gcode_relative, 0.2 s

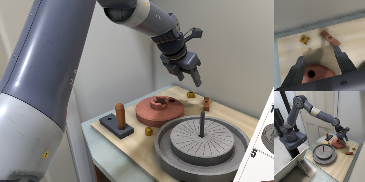R 672 253 125, 51 7 -86, 10 -99 -1, 58. Base. Camera 101 -286 486, 50 74 -45, 81 -59 -7

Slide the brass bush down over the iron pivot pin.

G91 G1 X25.6 Y32.0 Z-18.9 A-0.3 B-0.5 C1.0 S58.2
